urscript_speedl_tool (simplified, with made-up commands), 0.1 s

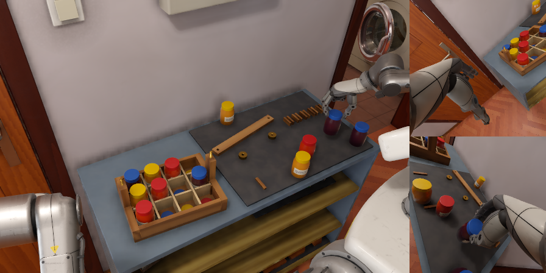R 477 796 998, 0 100 0, -91 0 42, 39, tips 14 22 134, 26 77 136, 7 78 136, -11 45 62. L -315 678 427, 0 100 0, 35 0 -94, 104, tips 9 10 133, 25 -112 135, 7 -113 135, -11 -113 131. Base. Camera 944, 1 68 74, 100 -2 0

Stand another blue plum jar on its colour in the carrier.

right: speedl(in_tool([0.095, 0.151, -0.139, 0.00, 0.00, 0.00]), a=5)
right: rq_move(195)
right: set_thumb([0.000, -0.012, 0.001])
right: set_index([0.000, 0.000, 0.000])
right: set_middle([0.006, 0.010, 0.002])
right: set_ring([0.000, 0.000, 0.000])
left: speedl(in_tool([0.000, 0.000, 0.000, 0.00, 0.00, 0.00]), a=5)
left: rq_move(0)
left: set_thumb([0.000, 0.000, 0.000])
left: set_index([0.000, 0.000, 0.000])
left: set_middle([0.000, 0.000, 0.000])
left: set_ring([0.000, 0.000, 0.000])
set_base([0.000, 0.000, 0.00])
